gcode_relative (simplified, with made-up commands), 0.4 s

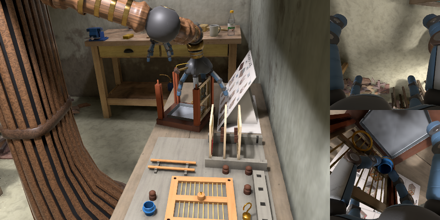R 634 148 134, 11 -1 -99, 30 95 2, 31, tips 0 -26 178, 116 0 177, 0 25 179, -115 0 177. L 366 939 105, 0 0 -100, 67 -74 0, 195, tips 0 110 179, 110 0 179, 0 -110 179, -110 0 179. Camera 584 -1123 673, -9 89 -44, 100 7 -7

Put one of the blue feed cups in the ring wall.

T1 G91 G1 X0.0 Y0.0 Z0.0 A0.0 B0.0 C0.0 S46.5
T1 M100 (thumb) 0.0 -6.3 -0.1
T1 M100 (index) 23.8 0.0 -13.8
T1 M100 (middle) 0.1 5.9 -0.2
T1 M100 (ring) -23.6 0.0 -13.8
